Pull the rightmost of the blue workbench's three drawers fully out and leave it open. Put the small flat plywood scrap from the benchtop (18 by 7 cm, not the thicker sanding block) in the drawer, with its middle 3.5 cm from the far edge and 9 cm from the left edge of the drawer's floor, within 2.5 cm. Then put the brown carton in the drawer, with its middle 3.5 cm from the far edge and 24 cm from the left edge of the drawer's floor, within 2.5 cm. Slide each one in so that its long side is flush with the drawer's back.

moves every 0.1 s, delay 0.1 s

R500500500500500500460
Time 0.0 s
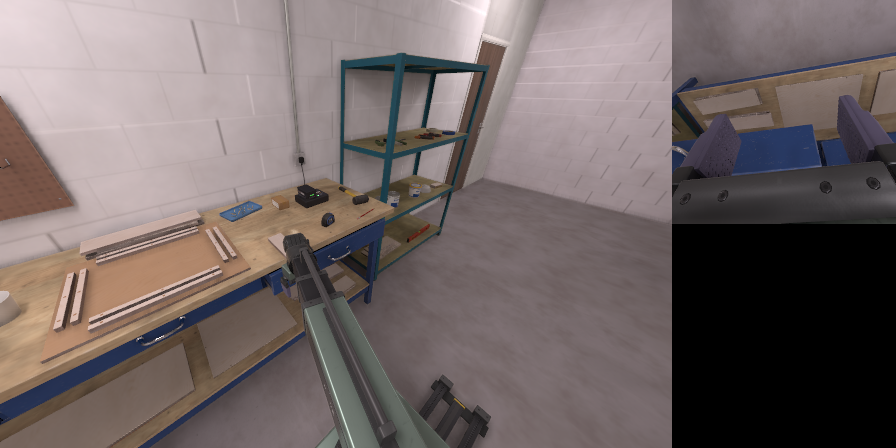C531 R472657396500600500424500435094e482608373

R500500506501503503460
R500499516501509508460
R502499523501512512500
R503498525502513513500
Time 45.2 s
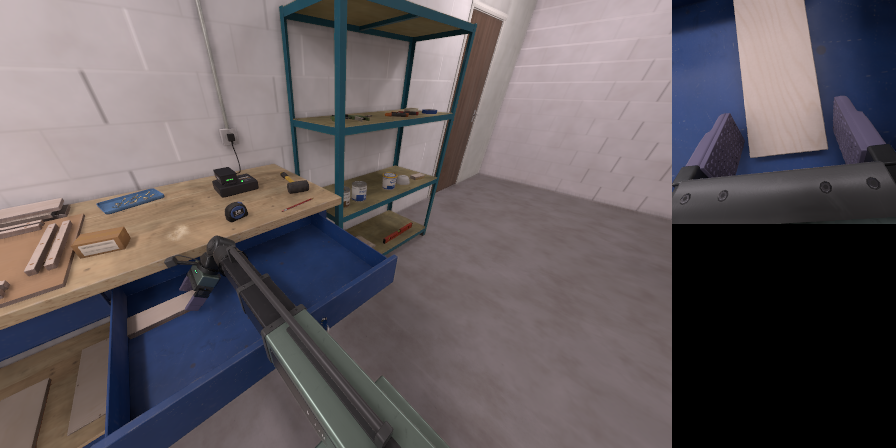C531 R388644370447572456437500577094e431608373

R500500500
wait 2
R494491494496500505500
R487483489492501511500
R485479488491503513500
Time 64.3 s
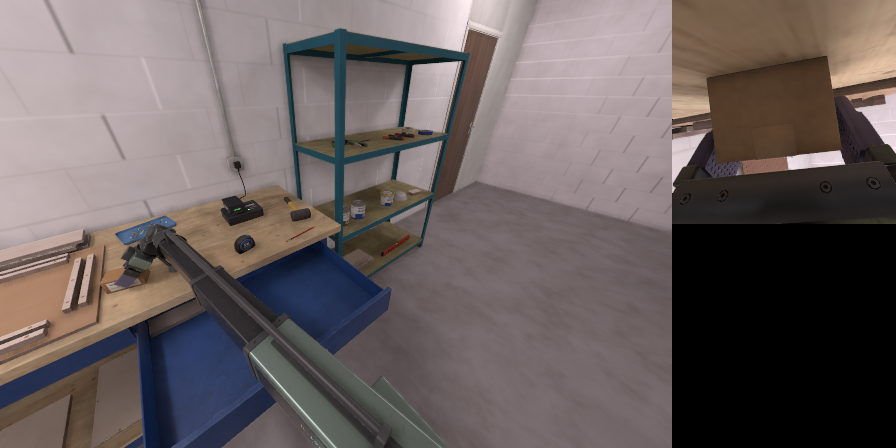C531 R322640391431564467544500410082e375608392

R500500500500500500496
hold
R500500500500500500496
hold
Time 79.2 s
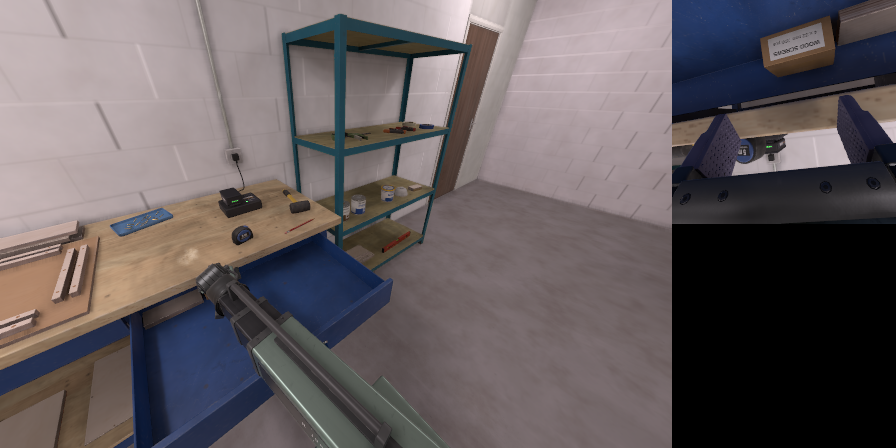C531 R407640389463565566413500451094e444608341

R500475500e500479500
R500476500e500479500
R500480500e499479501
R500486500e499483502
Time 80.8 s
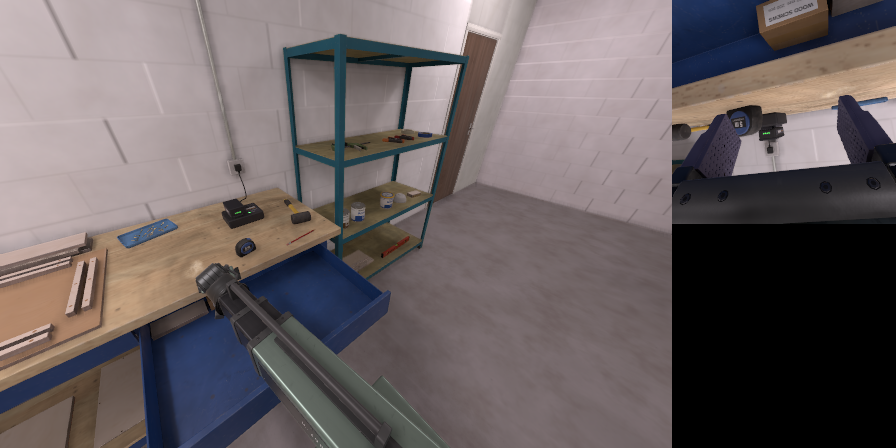C531 R407641389463567565413500451094e443608341

done
